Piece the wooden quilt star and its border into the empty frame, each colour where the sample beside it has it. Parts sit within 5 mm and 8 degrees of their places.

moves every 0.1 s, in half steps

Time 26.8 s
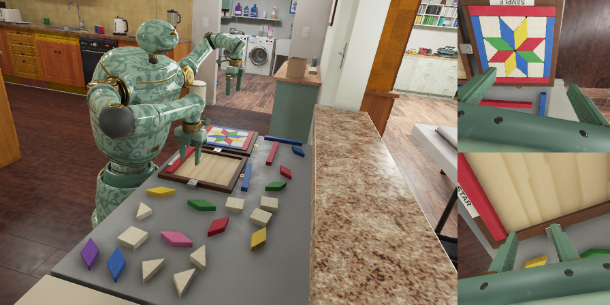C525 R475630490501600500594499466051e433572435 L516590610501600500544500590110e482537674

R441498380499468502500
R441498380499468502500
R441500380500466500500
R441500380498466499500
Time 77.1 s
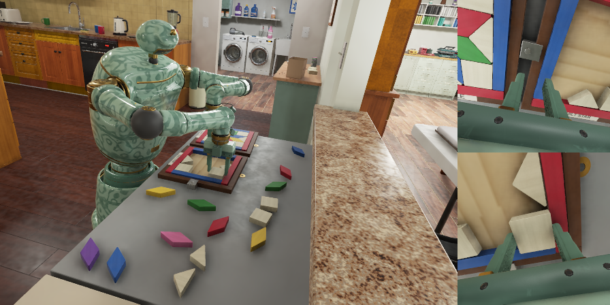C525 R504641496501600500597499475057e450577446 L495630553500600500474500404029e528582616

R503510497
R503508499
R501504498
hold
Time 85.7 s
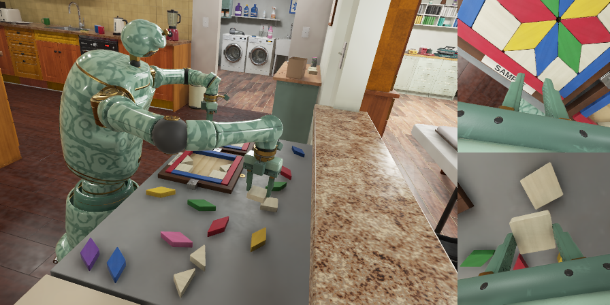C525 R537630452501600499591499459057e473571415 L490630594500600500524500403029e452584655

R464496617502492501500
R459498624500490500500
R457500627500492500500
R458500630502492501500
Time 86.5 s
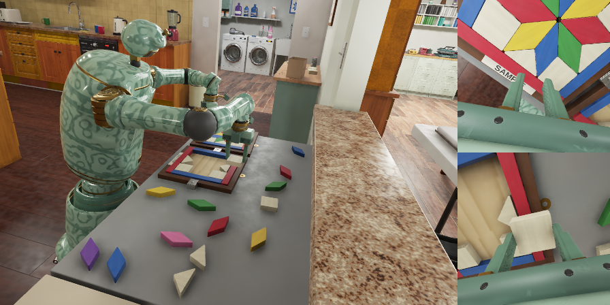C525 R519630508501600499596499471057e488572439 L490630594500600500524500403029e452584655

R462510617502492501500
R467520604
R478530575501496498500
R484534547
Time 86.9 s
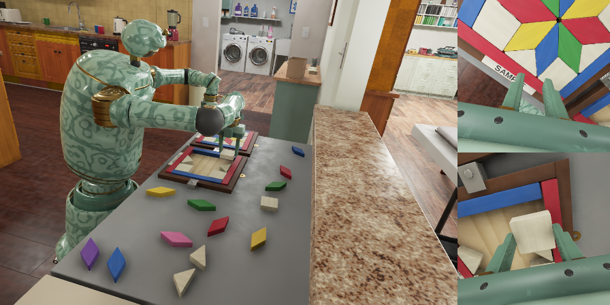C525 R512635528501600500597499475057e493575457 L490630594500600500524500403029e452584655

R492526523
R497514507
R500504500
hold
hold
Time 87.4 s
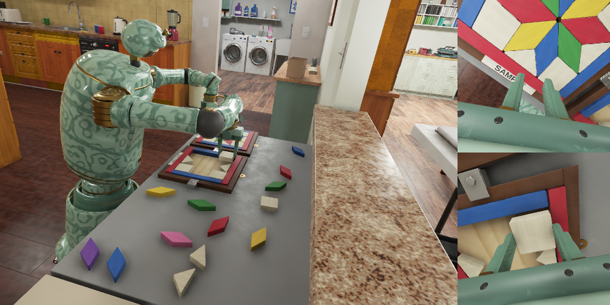C525 R512638530501600500597499475057e494577459 L490630594500600500524500403029e452584655

hold
hold
hold
R499498497
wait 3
R499500502
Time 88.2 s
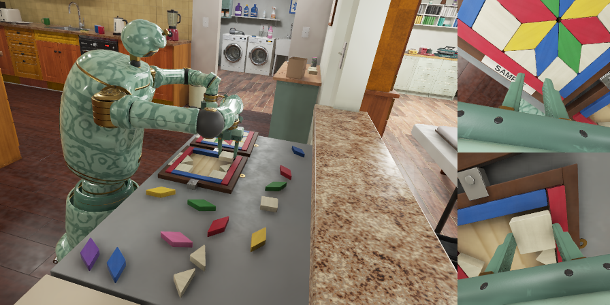C525 R512638530501600500597499475057e494577459 L490630594500600500524500403029e452584655

R499504502
R500506500
R500508500
R500508500
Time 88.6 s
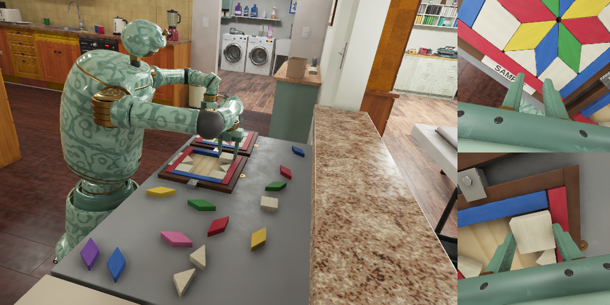C525 R512640530501600500597499475057e494578459 L490630594500600500524500403029e452584655

R501508503
R503510503
R504510502
R502508501
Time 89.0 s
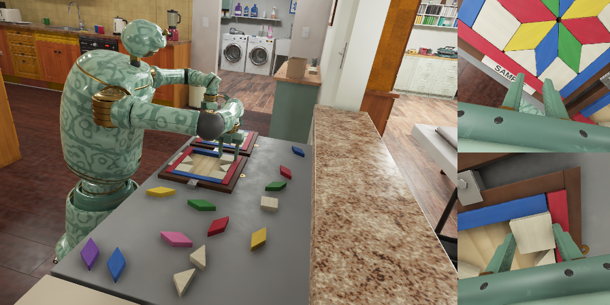C525 R513642531501600500597499475057e494580460 L490630594500600500524500403029e452584655

hold
hold
R500500500500500500510
R500498500500500500506
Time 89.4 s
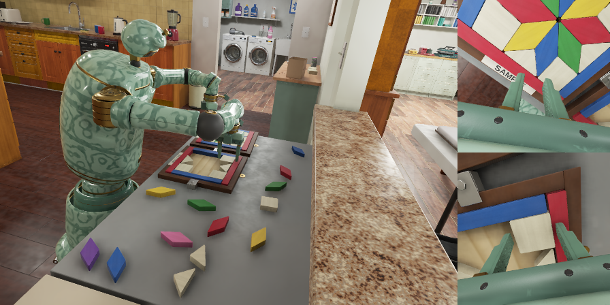C525 R513642531501600500597499475067e494580460 L490630594500600500524500403029e452584655

hold
R498494499
R498488499
R504474491
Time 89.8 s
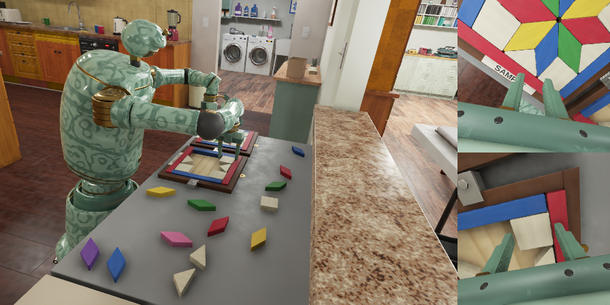C525 R513641531501600500597499475063e494579460 L490630594500600500524500403029e452584655

R510460478
R521460457
R534472432500498500507
R543486412499496502500
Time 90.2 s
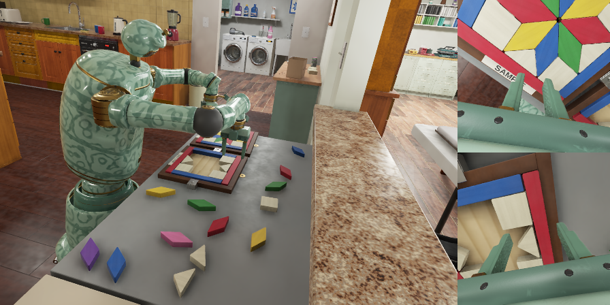C525 R519634519501600500597499476070e493574453 L490630594500600500524500403029e452584655

R550494402500496500500
R551498398500496500500
R550498397500496500500
R553498394500496500500
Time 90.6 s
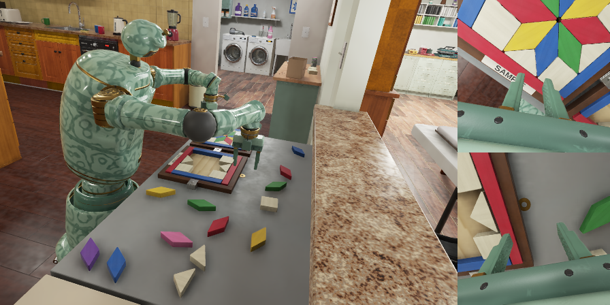C525 R531633496501600500598500480070e488572438 L490630594500600500524500403029e452584655

R552500396500496500500
R550500397498496499500
R552500396498496499500
R549504404500496500500
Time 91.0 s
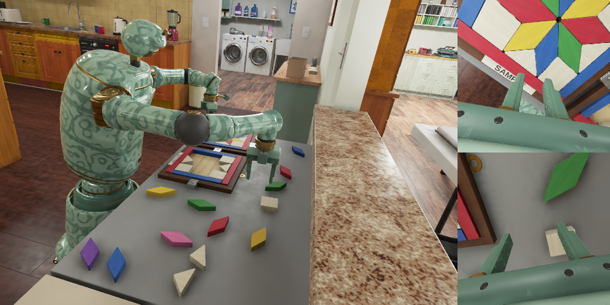C525 R543634473500600500598500483070e484571431 L490630594500600500524500403029e452584655

R543510412
R536516428499498497500
R524522451
R510520476
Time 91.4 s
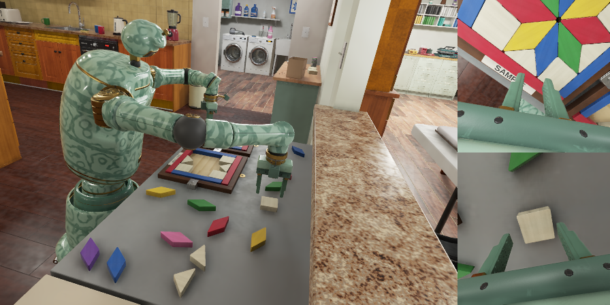C525 R549638459501600500599499484070e483573429 L490630594500600500524500403029e452584655

R504512491
hold
hold
hold
hold
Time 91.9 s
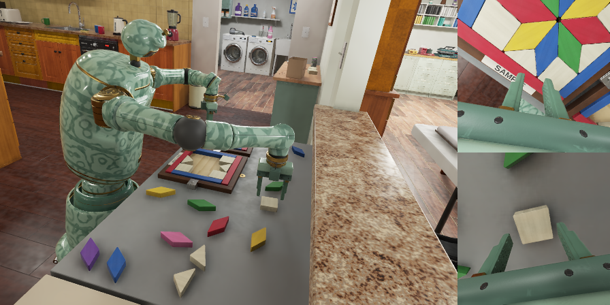C525 R550639459501600500599499484070e483574429 L490630594500600500524500403029e452584655

R500510500
R500522500
R500528500
R500526500
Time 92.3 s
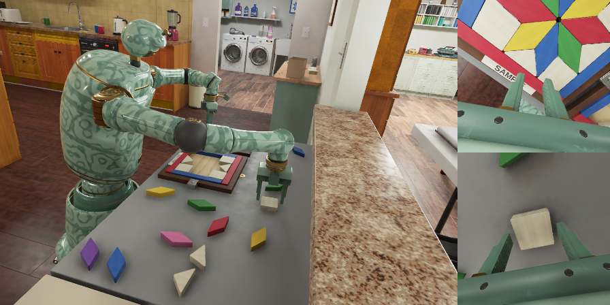C525 R550644459501600500599499484070e484577430 L490630594500600500524500403029e452584655

R499516502
R498506499500500500460
R498500499500500500460
R498500499500500500460
hold
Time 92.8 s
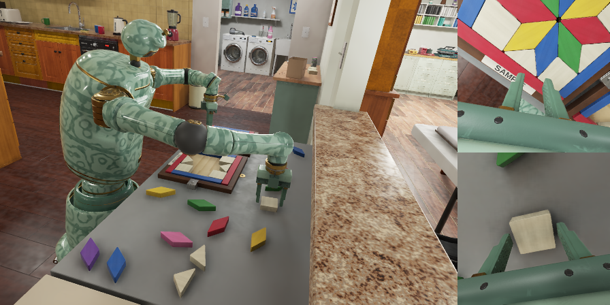C525 R550646459501600500599499484070e484578430 L490630594500600500524500403029e452584655

R500498500
hold
R500498500500500500460
R498498499500500500490
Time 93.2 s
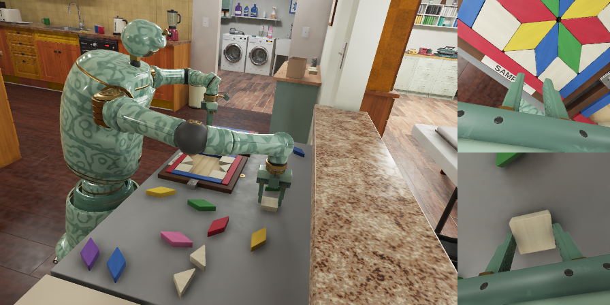C525 R550646459501600500599499484057e484578430 L490630594500600500524500403029e452584655

R498496499500500500490
R498488499500500500490
R499478502
R499454502
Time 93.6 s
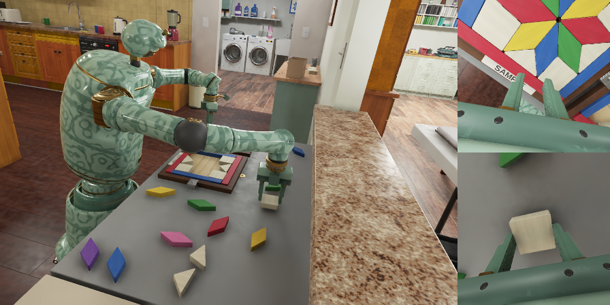C525 R550642459500600500599499484057e484577430 L490630594500600500524500403029e452584655

R496432505500498500500
R484434517500490500500
R468448534500480500500
R448470558502468501500
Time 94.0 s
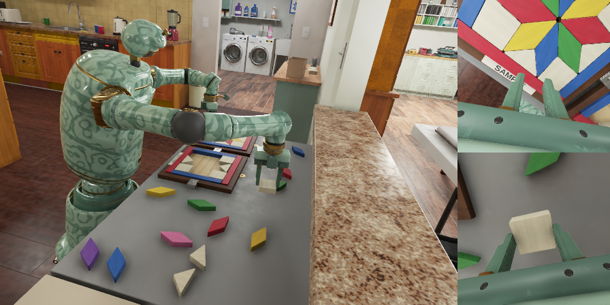C525 R545629464501600500600499495057e482569428 L490630594500600500524500403029e452584655

R432488575502458501500
R420496587500450500500e496502494
R412498597499444502500e501500503
R410500600501444503500
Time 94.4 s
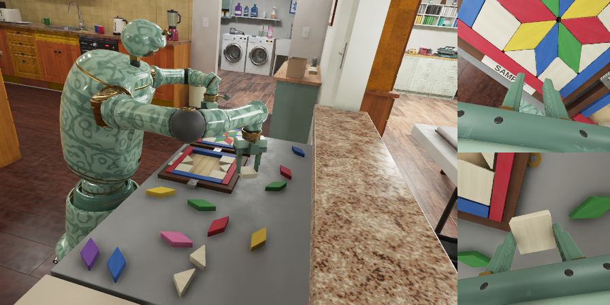C525 R527629484501600499594499534057e481568427 L490630594500600500524500403029e452584655

R411500598501444503500
R410498600502444501500
R410498600502444501500
R410500600501444503500
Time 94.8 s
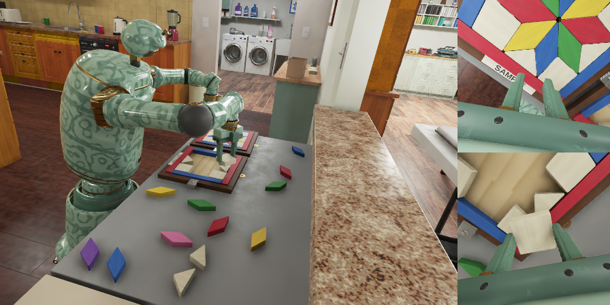C525 R508629506501600500572499570057e486567434 L490630594500600500524500403029e452584655

R412500601501444503500
R412500601502444501500
R411502598502446501500
R416512592502456501500
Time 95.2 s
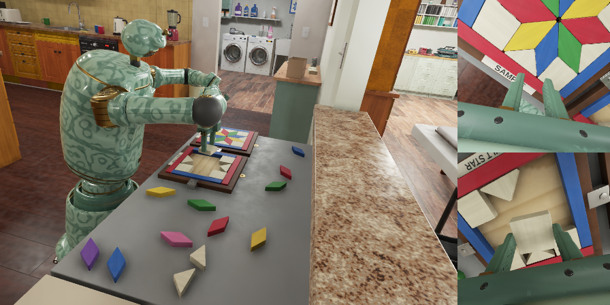C525 R489630527501600500538500592057e492566452 L490630594500600500524500403029e452584655

R427522582502466501500
R445532561502478501500
R465536539500490500500
R480528520
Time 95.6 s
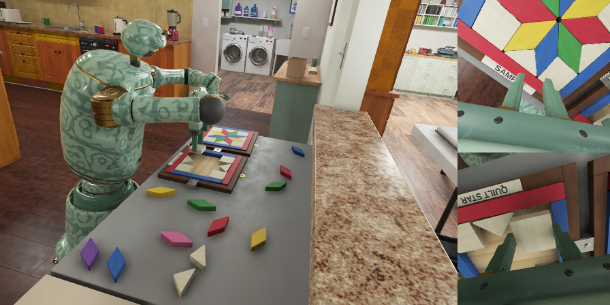C525 R478636538500600500525500597057e494569467 L490630594500600500524500403029e452584655

R492516508
hold
hold
hold
R500502500
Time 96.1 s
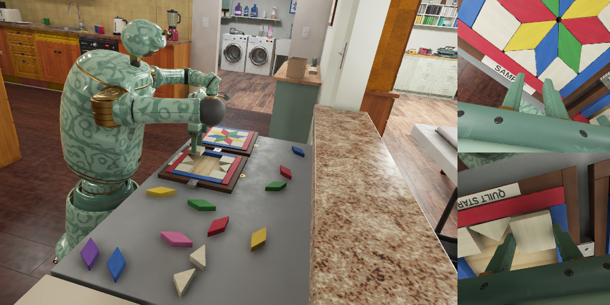C525 R478638539500600500525500597057e494571468 L490630594500600500524500403029e452584655

R500504500500498500500
R497508501
R497508501
R499508502
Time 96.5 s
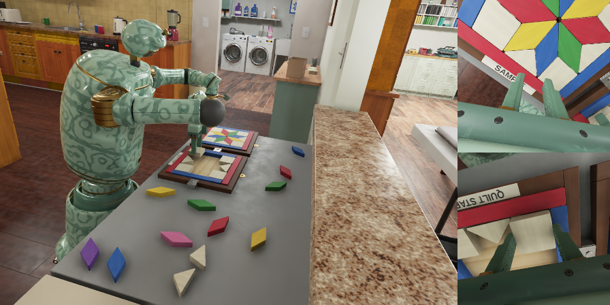C525 R478640539500600500524500597057e494572469 L490630594500600500524500403029e452584655

R499510502
R497510503
R497508503
R497506501
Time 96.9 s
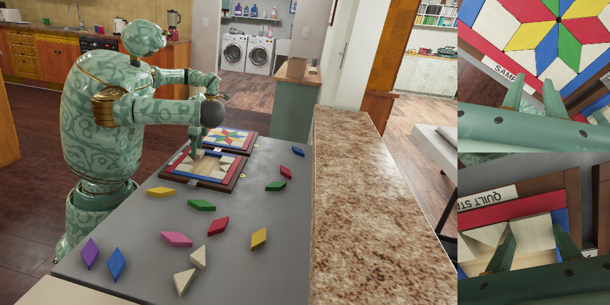C525 R478642540500600500525500597057e494573470 L490630594500600500524500403029e452584655

R497504501
hold
hold
hold
R497498501500500500510
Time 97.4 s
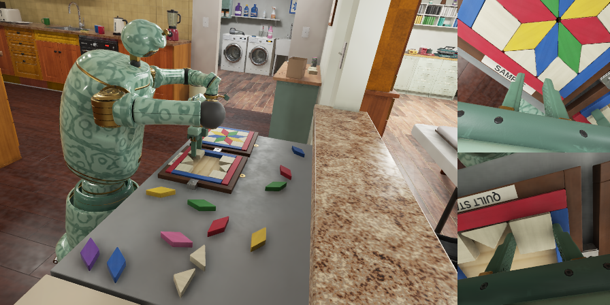C525 R478642540500600500525500597059e494574470 L490630594500600500524500403029e452584655

R497498501502500501506
hold
R499494497
R499484497
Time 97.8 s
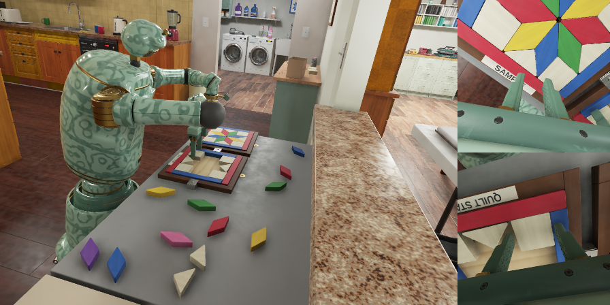C525 R477641540500600501525499597063e494574469 L490630594500600500524500403029e452584655

R504464486501504498500
R507448470501508498500e497474466
R512456444500516500500e494480438
R517470418499526502488e488486412
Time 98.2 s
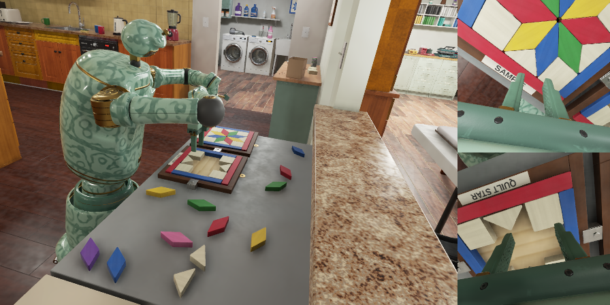C525 R480632530501600501534498594063e494569461 L490630594500600500524500403029e452584655

R522486396497532501500e479494393
R523496383498534499500
R520500380500536500500
R518500379500536500500
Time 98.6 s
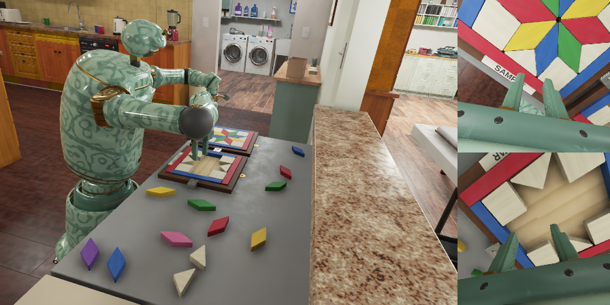C525 R485631505501600502557498582051e486569435 L490630594500600500524500403029e452584655

R516500378497536501500
R515500376497538501500
R513500377497538501500
R513500377498536499500
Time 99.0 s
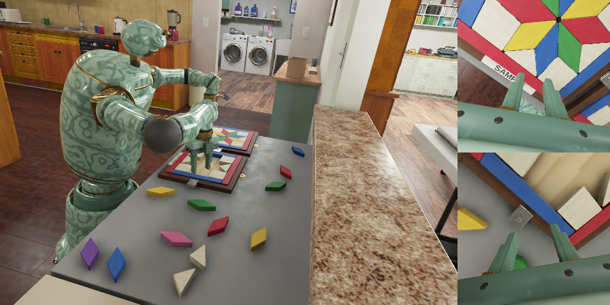C525 R488631478501600501578499562051e468569411 L490630594500600500524500403029e452584655

R511500376498536499500
R508500377497536501500
R506500376497538501500
R506502378498538499500
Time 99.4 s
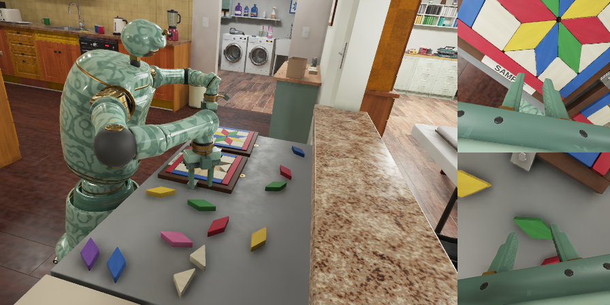C525 R490631451501600501592499538051e445572397 L490630594500600500524500403029e452584655

R503502374498536499500
R501500374499536502500
R500500376499536502500
R498500377497536501500
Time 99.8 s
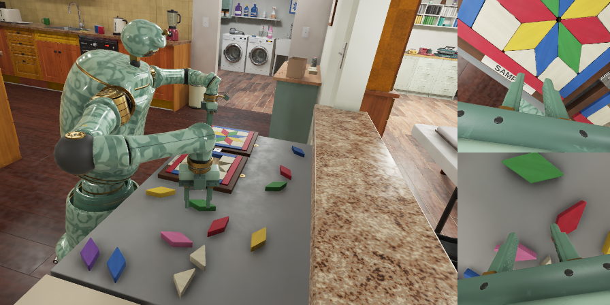C525 R491631424500600501599499512051e426576392 L490630594500600500524500403029e452584655

R496500376498538499500
R495500373498538499500e459510499
R493502372497536501500e470510500
R492504374497534501500e480506500
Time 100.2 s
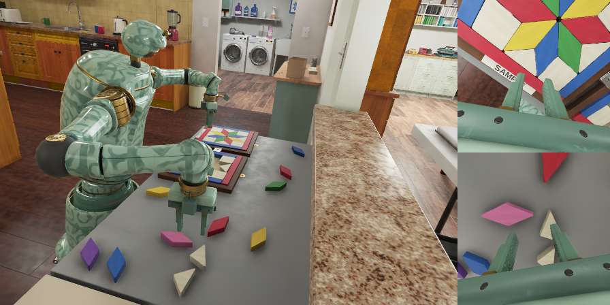C525 R490632400500600501599500487051e417578391 L489630594500600500524500403029e452584656

R491508382498530499500e490502498
R490516393498524499500e498502499
R491526417497516501500e504502500
R494532445497508501500e504502500
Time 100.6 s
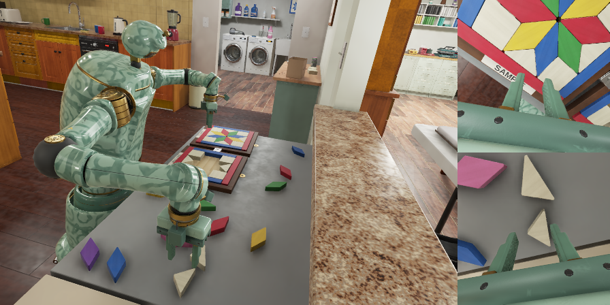C525 R488636376500600501595500469051e416579391 L490630594500600500524500403029e452584656

R498524471
R500512489
R499506497498500499500
hold
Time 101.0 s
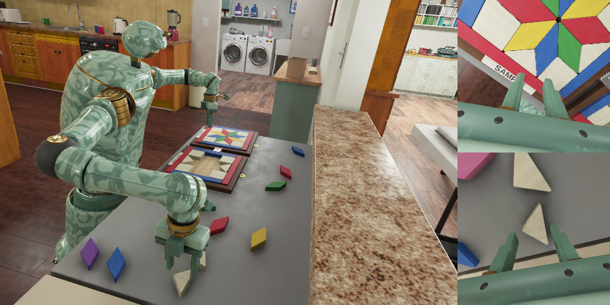C525 R487639374500600500595500468051e416579391 L490630594500600500524500403029e452584656

hold
hold
R498510499
R499520497498502499500
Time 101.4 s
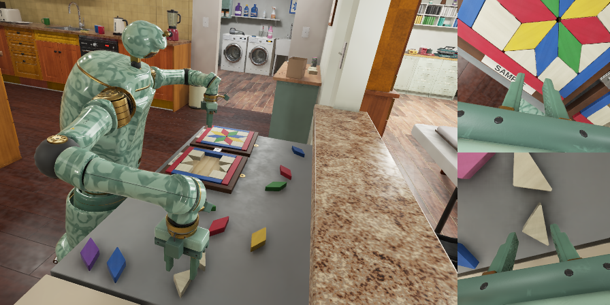C525 R487641374501600500595499468051e416579391 L490630594500600500524500403029e452584656

R499524497
R498522499
R500514500
R500506500500500500460
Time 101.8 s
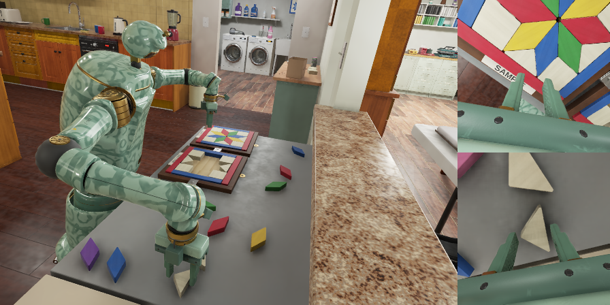C525 R487645374501600499594499467051e417579391 L490630594500600500524500403029e452584656

R500502500500500500460
R498500499500500500461
hold
R498498499
R500490500
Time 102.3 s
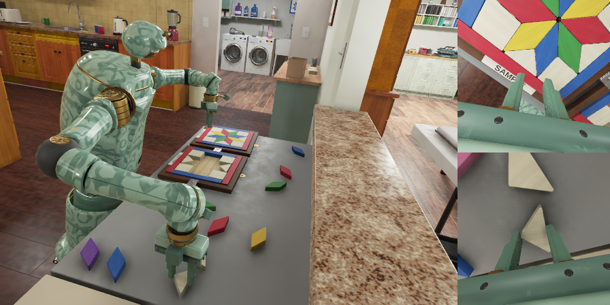C525 R487645373500600499594499467038e417579391 L490630594500600500524500403029e452584656

R499478502
R499454502
R500432504
R502434521500506500500
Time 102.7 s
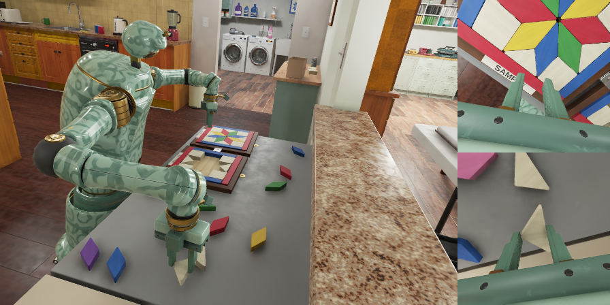C525 R487634374501600499594499467038e416578391 L490630594500600500524500403029e452584656

R503448538500514500500
R504470565501522503500
R507488588501530503500e504508500 Le498500499
R507498599500536500500
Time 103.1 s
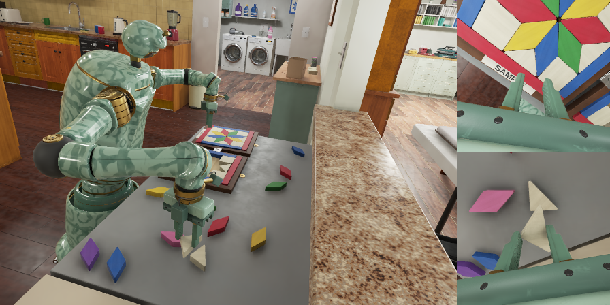C525 R489628390500600498586499449038e416579391 L490630594500600500524500403029e452584656

R507498608500538500500
R504500611502538501500
R504500609502538501500
R504500611502540501500
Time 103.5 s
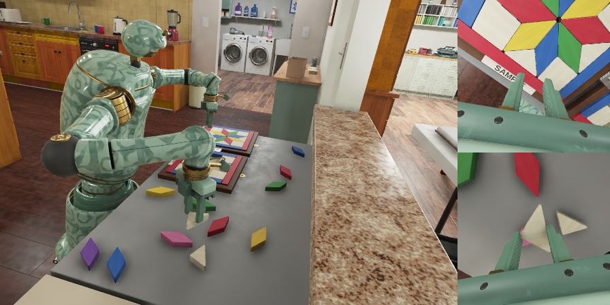C525 R490628414500600498567499426038e420578391 L490630594500600500524500403029e452584655

R503500613502540501500
R500500609502538501500
R498500608502538501500
R497498610502540501500e567478512
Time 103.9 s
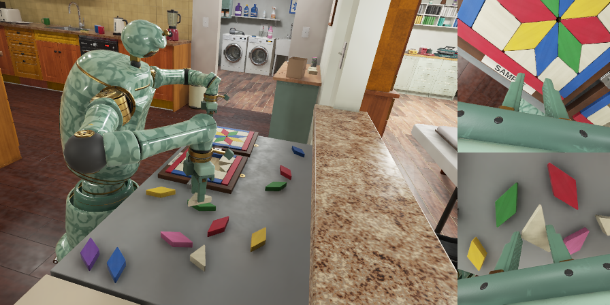C525 R490628438499600499543499410038e431575392 L490630594500600500524500403029e452584655

R497498610500540500500e577476523
R497498610501540498500e581478529
R496500609503538499500e584480537
R493500610503540499500e589486546
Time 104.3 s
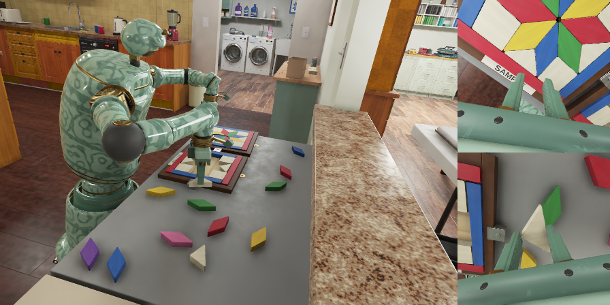C525 R489628462500600499513499401038e449570399 L490630594500600500524500403029e452584655

R491500610502540501500
R492500608502538501500
R489502609501536498500
R488514602501530498500
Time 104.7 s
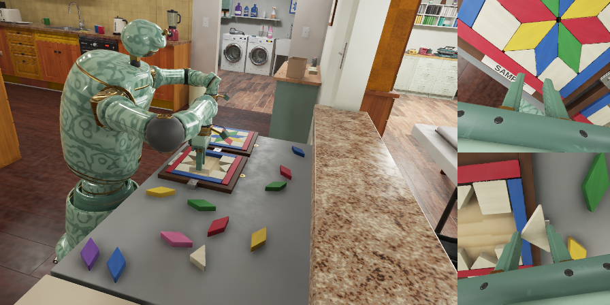C525 R487629486501600499485499401038e469569412 L490630594500600500524500403029e452584655

R489526589502524501500
R493536567502516501500
R494540543
R496530520
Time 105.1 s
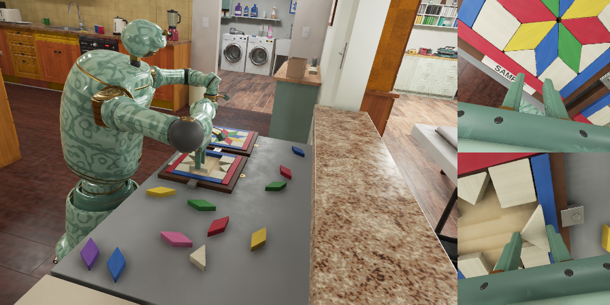C525 R485635498500600500476500403038e481574425 L490630594500600500524500403029e452584655

R498516505
R499506502
hold
hold
hold
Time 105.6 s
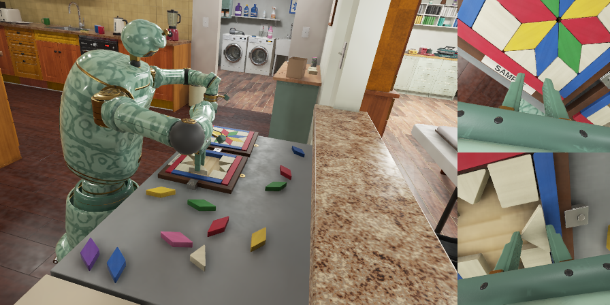C525 R485638499500600500476500403038e481576426 L490630594500600500524500403029e452584655

R500500500500502500500
R499502502
R499506502
R499508502
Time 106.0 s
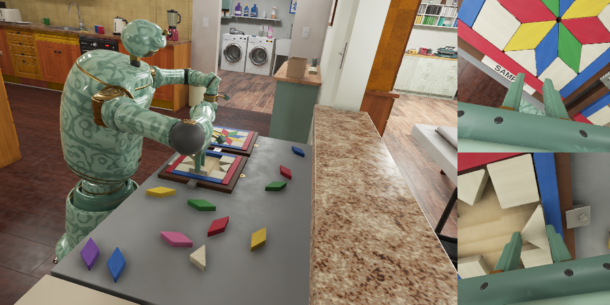C525 R485639499500600500475500403038e481577426 L490630594500600500524500403029e452584655

R498508499
R498510499
R499510497
R499510497
